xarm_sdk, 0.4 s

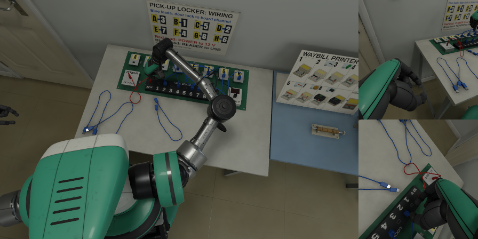R 537 -223 174, -2 -33 -94, 18 93 -33, 9, tips 15 30 124, 15 64 126, 7 43 74, -10 40 66, -21 39 60. L 424 431 215, -19 -58 -79, -92 38 -5, 9, tips 15 -29 124, 15 -64 126, 7 -43 74, -10 -40 66, -21 -39 59. Base. Camera 12 -231 1061, 31 -6 -95, -17 -98 0
right.set_servo_cartesian([536.9, -222.6, 174.0, -161.0, 2.5, 170.1])
right.set_gripper_position(80)
right.move_thumb(15.2, 29.6, 124.4)
right.move_index(15.3, 63.9, 125.8)
right.move_middle(6.6, 43.3, 74.1)
right.move_ring(-10.0, 40.3, 66.1)
right.move_little(-21.5, 38.8, 59.7)
left.set_servo_cartesian([424.0, 431.1, 214.5, -176.1, -37.2, -114.7])
left.set_gripper_position(81)
left.move_thumb(15.5, -29.3, 124.0)
left.move_index(15.3, -63.8, 125.7)
left.move_middle(6.5, -43.1, 74.3)
left.move_ring(-9.6, -40.1, 65.7)
left.move_little(-21.4, -39.2, 59.4)
base.move(0.0, 0.0, 0.0)

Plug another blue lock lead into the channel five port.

right.set_servo_cartesian([488.9, -202.5, 148.4, -176.7, 18.2, 187.9])
right.set_gripper_position(79)
right.move_thumb(15.2, 30.1, 124.4)
right.move_index(15.3, 63.8, 125.8)
right.move_middle(6.6, 43.3, 74.2)
right.move_ring(-10.0, 40.9, 65.7)
right.move_little(-21.0, 38.9, 59.0)
left.set_servo_cartesian([423.9, 431.0, 214.7, -176.1, -37.2, -114.7])
left.set_gripper_position(83)
left.move_thumb(15.5, -29.0, 124.0)
left.move_index(15.9, -64.4, 125.7)
left.move_middle(6.7, -43.3, 74.0)
left.move_ring(-9.6, -40.1, 65.8)
left.move_little(-20.7, -39.1, 59.0)
base.move(0.0, -0.1, 0.0)
